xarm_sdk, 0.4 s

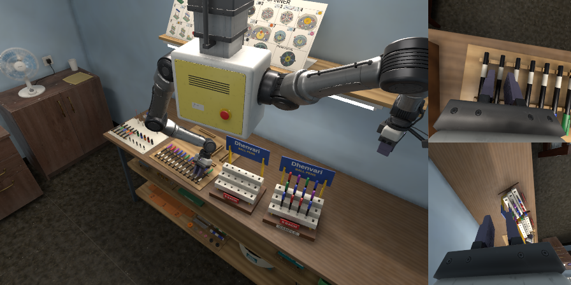R 130 -591 533, 0 0 -100, -94 33 0, 24. L 117 202 45, -56 12 -82, 21 98 -1, 21. Base. Camera -807 -414 1171, 68 37 -63, 48 -88 -1
right.set_servo_cartesian([130.2, -590.7, 533.0, -179.9, 0.1, -109.1])
right.set_gripper_position(220)
left.set_servo_cartesian([116.6, 202.4, 45.2, -179.5, -35.1, 167.6])
left.set_gripper_position(187)
base.move(0.0, 0.0, 0.0)

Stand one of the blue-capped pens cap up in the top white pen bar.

right.set_servo_cartesian([130.0, -590.6, 533.0, -179.9, 0.1, -109.1])
left.set_servo_cartesian([117.3, 202.2, 33.1, -179.6, -35.2, 167.5])
left.set_gripper_position(69)
